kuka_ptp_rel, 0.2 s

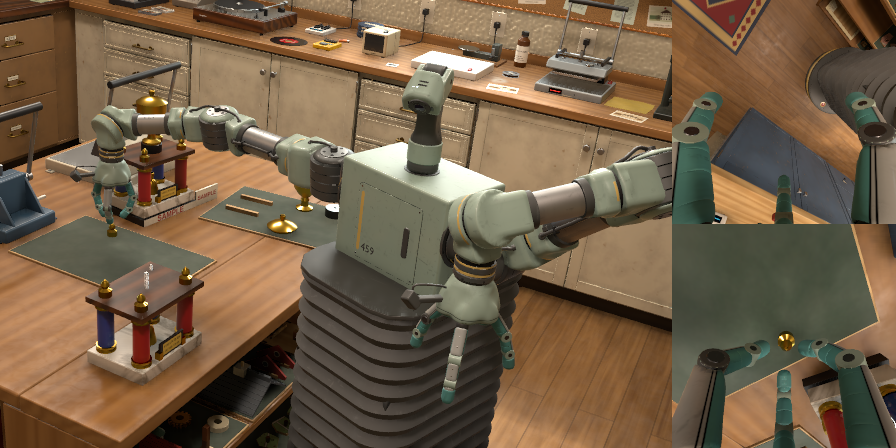R joints 84 91 -97 42 -110 97 -126, 221 -813 68, 0 0 -100, -68 -73 0, 38, tips 0 -27 147, 23 13 147, -23 14 147. L joints -3 130 12 122 -78 91 -84, 326 363 302, 0 0 -100, 0 -100 0, 142, tips 0 82 147, 71 -41 147, -71 -41 147. Torso joints 304. Base. Camera 1268 1001 1019, -65 -64 -41, -73 68 9

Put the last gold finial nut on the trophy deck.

R: PTP_REL {A1 -1.86, A2 -0.87, A3 -1.96, A4 -1.79, A5 4.43, A6 -2.87, A7 -0.18}
R: GRIP(38.3)
